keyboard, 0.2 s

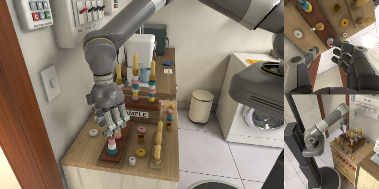R -107 412 500, 5 100 -4, 72 -7 -69, 44, tips 0 -53 178, 30 11 173, 0 14 175, -30 11 173. Base. Camera 564, 1 48 87, 100 -2 0

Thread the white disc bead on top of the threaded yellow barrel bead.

> z4 thumb 0 -5 0 index 0 -3 -1 middle 0 -3 -1 ring 0 -2 -2
